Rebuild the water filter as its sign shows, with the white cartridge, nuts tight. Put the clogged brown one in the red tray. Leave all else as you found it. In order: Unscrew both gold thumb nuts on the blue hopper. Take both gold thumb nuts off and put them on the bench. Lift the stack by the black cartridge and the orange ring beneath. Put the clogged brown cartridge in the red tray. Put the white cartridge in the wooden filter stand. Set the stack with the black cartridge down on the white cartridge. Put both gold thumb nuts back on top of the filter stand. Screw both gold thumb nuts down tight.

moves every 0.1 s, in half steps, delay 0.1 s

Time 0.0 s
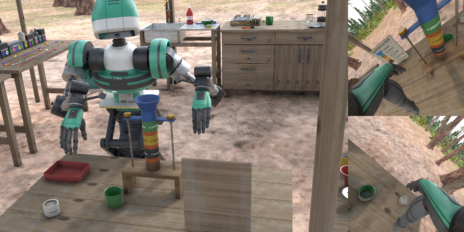C523 R398672604500600499482499402096t515488623i521606624m504606625r487607622l472604602e361666691 L514673634500600500518500598096t515512623i521394624m504394625r487393622l472396602e538672723

hold
Lm500502500
Li498500500m500519499r500511501l500502501
Li496500500m500544485r500542494l502524507
Li495500500m502555462r502564467l506554496
Lm502542456r503552448l507561468
Li498500500m502518468r502524456l504538454
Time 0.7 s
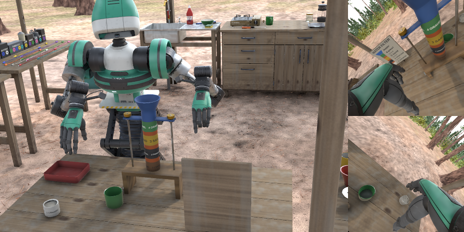C523 R398672604500600499482499402096t515488623i521606624m504606625r487607622l472604602e361666691 L514673634500600500518500598074t515512623i516395624m505452592r489457592l477449598e538672723

Ll502512463
Lm500501494r500500495l500500483
Lm500500496r500499495l501500494
Rm500498500 Lr500500498
Ri498500500m500481499r500489501l500498501 Lm500500498r500500498
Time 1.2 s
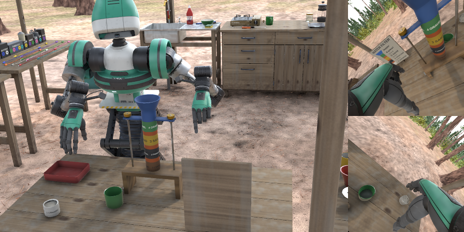C523 R398672604500600499482499402096t515488623i521606624m504606625r487607622l472604602e361666691 L514673634500600500518500598072t515512623i516395624m506456575r490460568l479461560e538672723

Ri496500500m500456485r500458494l502476507 Lr500500498
Ri495500500m502444462r502436467l506446496 Lr500500498
Rm502458456r503449447l507439468
Ri498500500m502482468r502476456l504462454
Rl502488463
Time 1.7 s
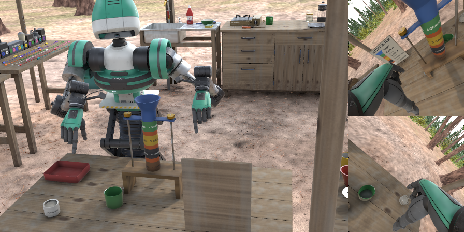C523 R398672604500600499482499402071t515488623i516604624m506544582r490540575l478539577e361666691 L514673634500600500518500598072t515512623i516395624m506456574r490460566l479461559e538672723

Rm500499494l500500483
Ri500499500m500500496r500501495l501500494
R501494504498500500500t500506501i500494501 L498494502498502500500t500494501i500505501
R502484513496498501500t500511501i499489501m500500498e485498501 L496486501496506501500t500489501i500511501
R503472525494496501500t500512501i499485501r500500499e469492502 L493474503493510503500t500489501i500511501
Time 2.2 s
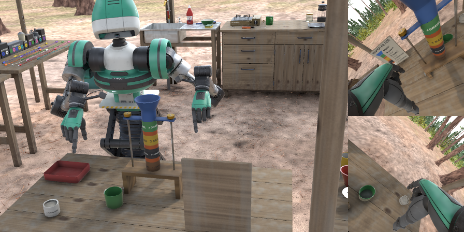C523 R398671605499600498483498402063t515493624i515599625m506544575r490540566l479539560e360666691 L513672634499600499520501598063t515507624i516400625m506456574r490460566l479461559e538673723

R507458536490494500500t500513500i500486500e456486503 L491462504491514504500t500487500i500512500
R510452543488494500500t500513500i500487500e449478502 L489456506489518506500t500487500i500513500
R509450545487494502500t500513500i500488500e453476501 L489454506489520506500t500487500i500513500
R509450545489494502500t500512500i500494500e469486502 L489454504489520506500t500498500i500503500
R509448545490492500500t500505500i500495500e483492503 L489454504489520506500t500485499i500514499m500500499r500499499l500500499
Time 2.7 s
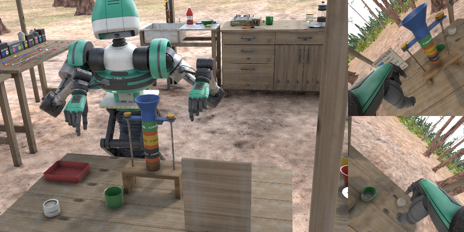C523 R400659615499599487488487402033t515513624i515579625m506544574r490540566l479539559e349661692 L510660634494599489535512593037t515489624i516418625m506456574r490460566l479461559e537672720

R507450544488492500500t500503500i500498500 L489454504489518506500t500499500i500503500m501500500r500499500l500500501
R507450544487494502500t500498500 L487454505489518506500t500497500i500504500m500500501l500500501
R507452544489494502500t500508499i501491499m500500499r500500498l500500499 L487454505489520506500t500494499i500507499m500500501l500499500
R510450543487494502500t500502500i500499500m501500500r500500499l500501500 L489454504489520506500t501477496i502522495m500500497r500500497l500500498
R510450543487494502500t500507499i500494499m500500499 L489454504488518508500t500497500i500502500m500500499r500501500l501500500
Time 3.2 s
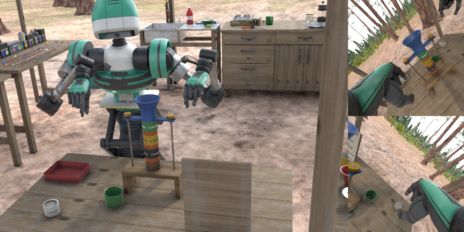C523 R403645627499597475495475403024t515519624i516572625m506543574r490540565l479539559e346660693 L507648635486597481550524583018t515477623i516432624m506456574r490459566l478461559e538670715

R508450542488494500500t500498500i500504500m500500501r500500501l500500501 L489454504488518508500t500506501i499491502m500500501l500500501
R508450542490492500500 L489454504487520505500m500500502
R507452544489492502500 L489456504487520505500
R507460536489494502500 L491462502491516504500
R505470526492496500500 L493472503493510503500
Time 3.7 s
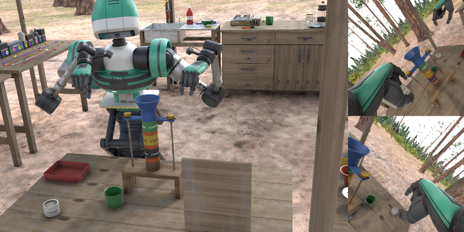C523 R405632638500593464501464407027t515518624i516576625m506543574r490540566l478539560e346657691 L503636636476593473562536570028t515483624i515424626m506456574r490460566l478461560e538667710

R503482515 L496486501495506503500
hold
L500498500
hold
hold
B499503501
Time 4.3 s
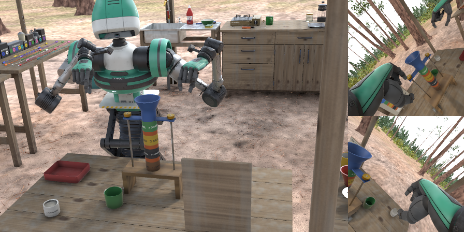C523 R405630640501593463502463407027t515517624i516576625m506543574r490540566l478539560e346656690 L503634636474593472563538568028t515483624i515424626m506456574r490460566l478461560e538667709

B496511505
B493521511
L510502502 B490530515
B487536518
B486539519
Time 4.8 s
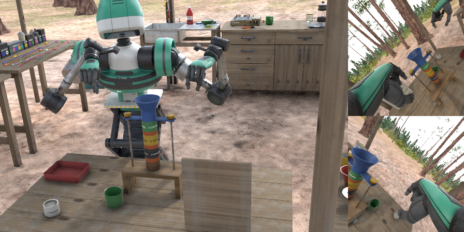C523 R419630640502593463505463407027t515517624i516576625m506543574r490540566l478539560e362656689 L517634640476593471561538570028t515483624i515424626m506456574r490460566l478461560e553667716

B486539519
B488535517
B490528515
B493520511
B497510505
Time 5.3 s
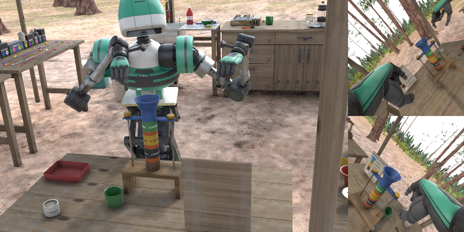C523 R446630644504593463511463408027t515517624i516576625m506543574r490540566l478539560e381656688 L543634649477592470556538573028t515483624i515424626m506456574r490460566l478461560e571667726

hold
hold
hold
hold
hold
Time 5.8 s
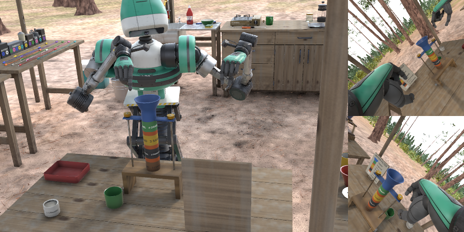C523 R448630644505593463511463408027t515517624i516576625m506543574r490540566l478539560e384656688 L545634650478593470556538574028t515483624i515424626m506456574r490460566l478461560e573667727

hold
hold
hold
R498502500 L498502500
R500514498e513526498 L500514500e498514498
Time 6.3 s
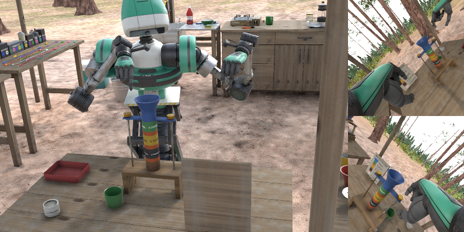C523 R448630644505593463511463408027t515517624i516576625m506543574r490540566l478539560e384656688 L546634650477593470556538574028t515483624i515424626m506456574r490460566l478461560e573667727

R500534498502500500500e526554493 L500534498e499534494
R500550498e529572490 L501548496502500500500e498550491
R499552496e517564489 L501552496e498554491
R500548498e487538483 L500548500e496552491
R501538504e470514476 L499540504e498548489
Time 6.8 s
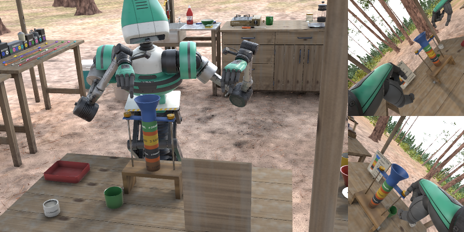C523 R448642643505593464511464408027t515517624i516576625m506543574r490540566l478539560e387671686 L546645649477593470556537574028t515483624i515424626m506456574r490460566l478461560e572680726

R499522506498500500500e475504470 L499522506e505538485
R499506504e488498477 L499506504498500500500e507518487
R500496502
L502496502
hold
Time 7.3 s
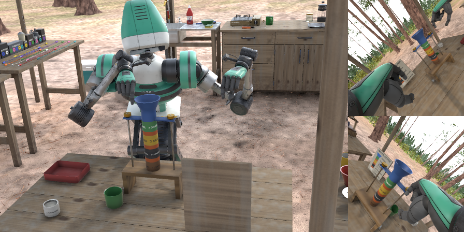C523 R448645643505593463511463408027t515517624i516576625m506543574r490540566l478539560e384671681 L546649649478593469556538574028t515483624i515424626m506456574r490460566l478461560e573685723

hold
R500498492e494492499 L483500492
R501494486e488484498 L463498482
R497494475e480480498 L438494473
R495498466e482486500 L417492465
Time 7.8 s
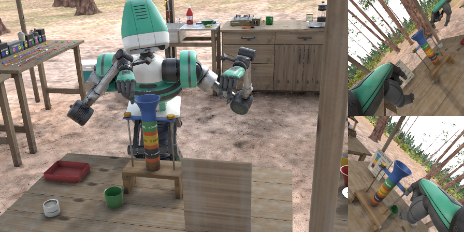C523 R449645642505593463511463408027t515517624i516576625m506543574r490540566l478539560e383669681 L542649648477593470556538574028t515483624i515424626m506456574r490460566l478461560e574683723

R494500460498500500500 L408492461
R492502458 L406492458
R492504460 L404490458e519440465
R494504462500500500500 L406490458500500502500e513436458
R494502460 L409492457e499448445
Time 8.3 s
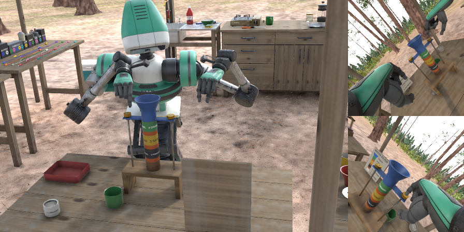C523 R447645631504593463511463408027t515517624i516576625m506543574r490540566l478539560e379667681 L515647637478593471556537574028t515483624i515424626m506456574r490460566l478461560e580667713

R494504460 L412492453e474474425
R493508464 L418494442500498502500e453500411
R494512470 L425496429
R495516483 L439504418
R498516491 L455508413
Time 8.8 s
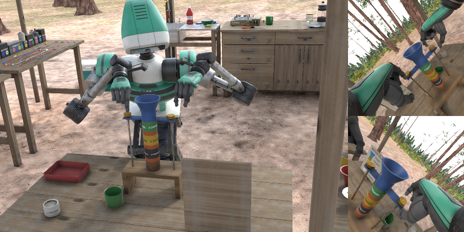C523 R445647621504593463511463408027t515517624i516576625m506543574r490540566l478539560e379668682 L493646621478593471556536575028t515483624i515424626m506456574r490460566l478461560e567664691

R500514498 L471518431
R502514500 L485528456
R502512502 L494526480498500502500
R500508502 L497520495
R500504502 L500510500
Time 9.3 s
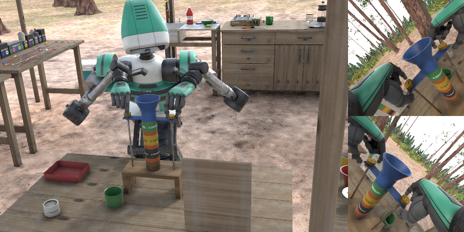C523 R445651621504593463511462408027t515517624i516576625m506543574r490540566l478539560e378670684 L488652608477593471556537574028t515483624i515424626m506456574r490460566l478461560e561667687

hold
hold
hold
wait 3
R516500520 L523502509
R531502539 L543502517
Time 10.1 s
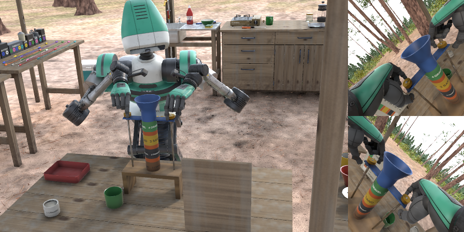C523 R446652622505593463511462408028t515517624i515577625m506543574r490540566l478539560e378671683 L489653609477593470556537574028t515483624i515424626m506456574r490460566l478461560e563667688

R523500546500500500500 L542500523498500500500
R504498542i500496500 L527498530
R477496530i499495500 L501498537
R460498514i499499500 L478498536
R450500496i499500500 L461500529
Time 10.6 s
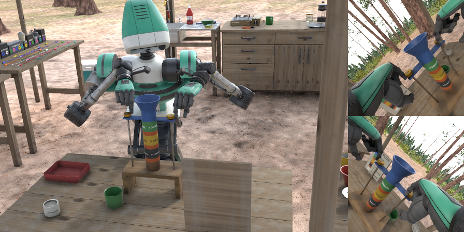C523 R446651631505593462512462408027t515517624i516574625m506543574r490540566l478539560e377672685 L496653616478592469555538574028t515483624i514424625m506456574r490460566l478461560e569667695

R451502480 L449500518i502499500
R468502467i498505501 L452502494
R492504462i498507501 L471502474i501495500
R523502470 L497504463i500498500
R542500486i501500500 L520502463
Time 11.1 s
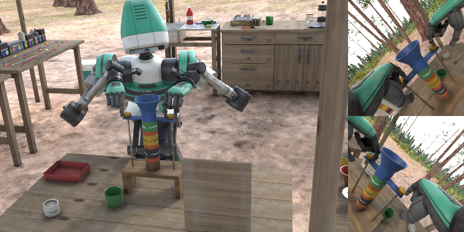C523 R441652624505593463511463408029t515517624i514578626m506543574r490540566l478539560e375672686 L486653614478593470556537574028t515483624i516423625m506456574r490460566l478461560e564668689

R546498505i501499500e526490485 L536498475i499500500
R545498519e521492486 L546498487i498503500
R530496533i503492500 L544496507
R506494540i502490499 L529496526500500500500i499507500
R479494532i501490499 L503494537
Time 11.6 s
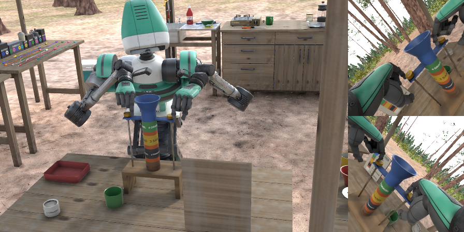C523 R449652629504593463511463408028t515517624i516577625m506543574r490540566l478539560e379671683 L496653613477593470556538574028t515483624i514423626m506456574r490460566l478461560e568667693

R460498516i500497500 L480496539
R452500496i499501500 L464500527i501499500
R453502480i498504500 L454502515
R472502468i498506500 L458502494i501496500
R493502464i498508501 L472502476i501494500
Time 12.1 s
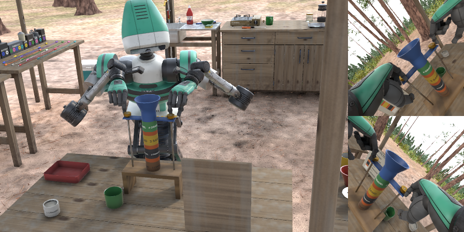C523 R439651628505593463511462408027t515517624i515575625m506543574r490540566l478539560e373673687 L488653618478593470556538574027t515483624i515425625m506456574r490460566l478461560e566668692

R522502472i499503501 L497502465i500498500
R542502484 L520502463
R548500504 L537500471
R545498519i502496500 L546498483i498502500
R530496533i503492500 L544496507
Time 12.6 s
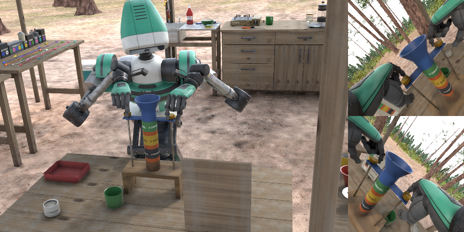C523 R447652625505593463511463408032t515517624i514584626m506543574r490540566l478539560e380671683 L492653610478593470556537574030t515483624i515419626m506456574r490460566l478461560e565667690

R506494540i502490499 L529494526i499506500
R479496534i501491499 L503496537i500503500
R460498516i500498499 L478498538
R452500496i499501500e463502519 L464500527i501500500
R455500481i499504501e466498516 L452502517
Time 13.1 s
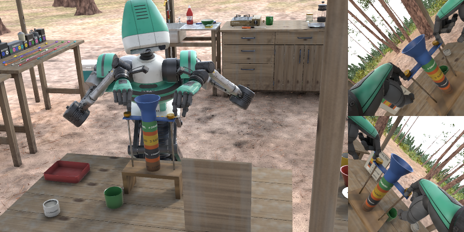C523 R443651631505593463512462408026t515517624i516571624m506543574r490540566l478539560e375672686 L493652618477593470555538574026t515483624i514427625m506457574r490460566l478461560e569667694

R472500470i498506501 L458500495i501495500
R493504464i498508501 L472502476
R523502470 L497502463i500498500
R542502484i500501500 L520502461
R546500503i501499500 L536500473
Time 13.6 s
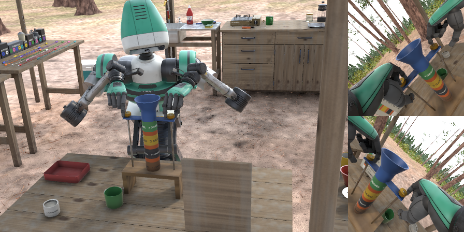C523 R442652624504593463511463408029t515517624i513579625m506543574r490540566l478539560e375672686 L487653614478593470557537574029t515483624i516422625m506456574r490460566l478461560e564668689

R547498520i502496500 L546498485
R532496533i503492500 L544496507i499505500
R506494540i502490500 L529494526i499506500
R477496532i501492499 L503496537i500504500
R458498516i500498500 L478498538i500502500
